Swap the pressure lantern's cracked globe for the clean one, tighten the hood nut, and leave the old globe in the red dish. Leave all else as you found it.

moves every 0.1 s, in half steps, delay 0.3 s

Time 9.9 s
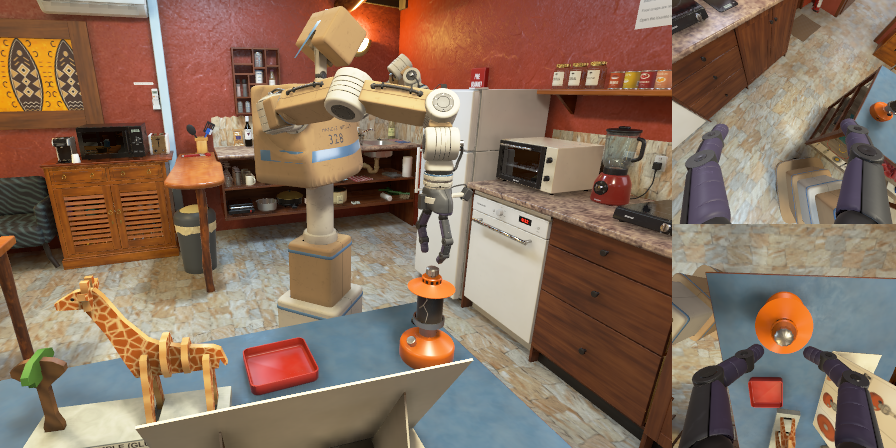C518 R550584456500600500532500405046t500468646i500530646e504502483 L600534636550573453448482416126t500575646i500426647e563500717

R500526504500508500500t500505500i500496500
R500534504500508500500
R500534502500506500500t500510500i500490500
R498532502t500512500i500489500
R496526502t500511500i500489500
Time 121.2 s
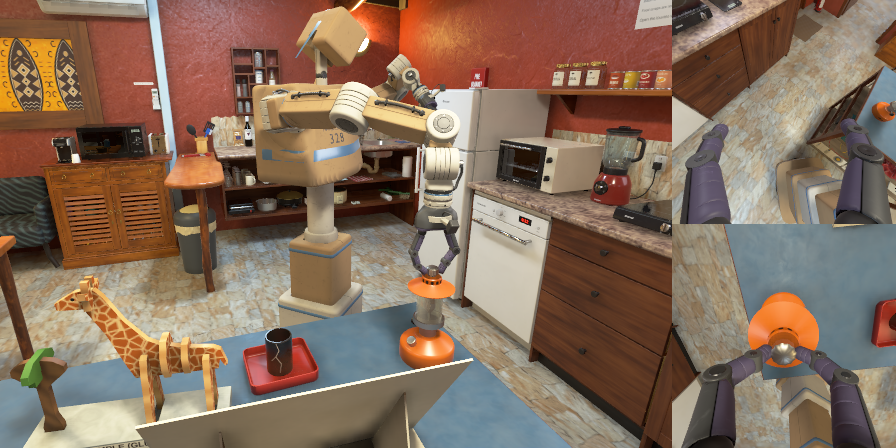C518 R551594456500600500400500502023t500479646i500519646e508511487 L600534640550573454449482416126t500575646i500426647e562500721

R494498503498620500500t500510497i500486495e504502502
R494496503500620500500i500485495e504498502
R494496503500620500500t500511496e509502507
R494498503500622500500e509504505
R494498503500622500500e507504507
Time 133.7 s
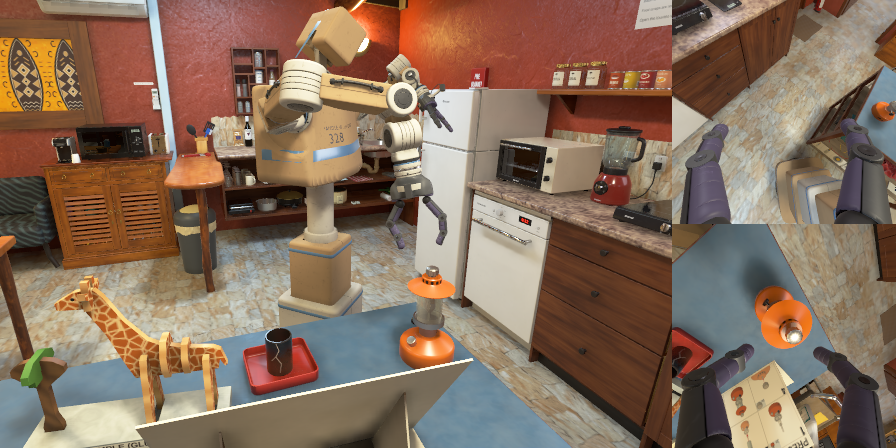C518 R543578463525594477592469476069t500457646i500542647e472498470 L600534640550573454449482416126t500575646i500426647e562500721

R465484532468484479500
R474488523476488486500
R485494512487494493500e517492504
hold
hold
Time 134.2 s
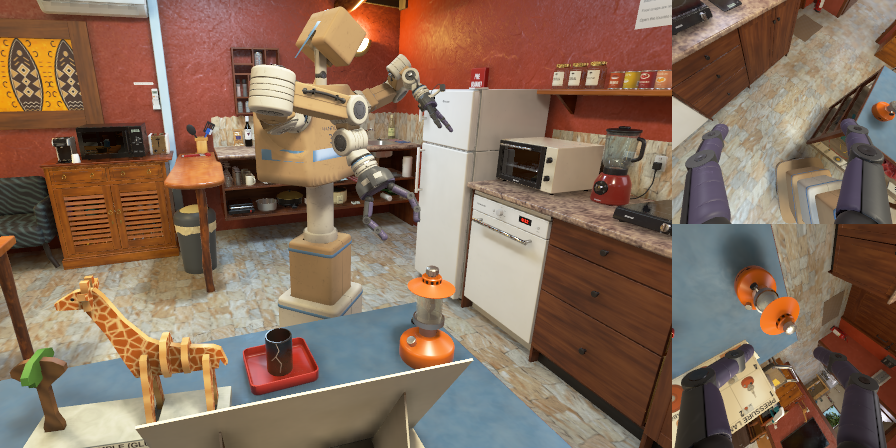C518 R534573472550575456585447505069t500457646i500542647e465500468 L600534640550573454449482416126t500575646i500426647e563500721

R498498500
hold
hold
hold
hold
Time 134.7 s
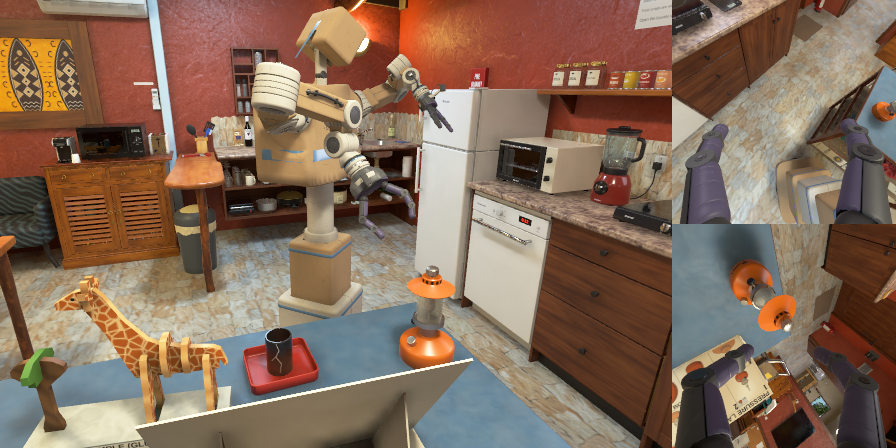C518 R532573473553571454583445510069t500457646i500542647e466499469 L600534640550573454449482416126t500575646i500426647e563500721

hold
hold
hold
hold
hold
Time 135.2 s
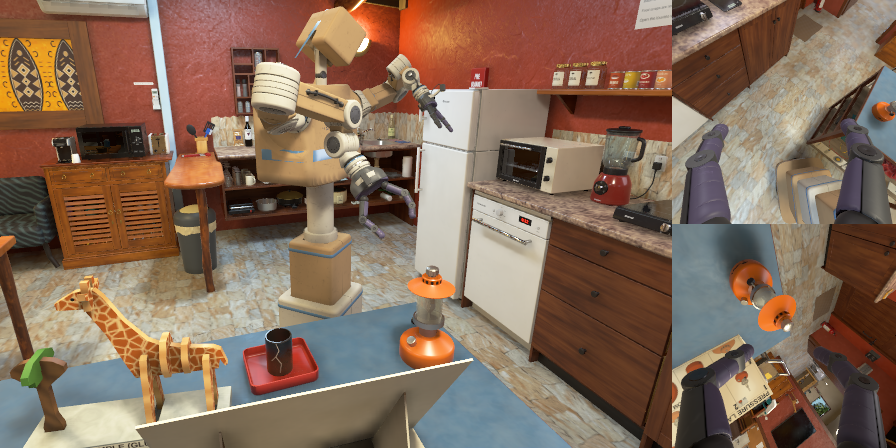C518 R532573473553571454583445510069t500457646i500542647e466499469 L600534640550573454449482416126t500575646i500426647e563500721

done
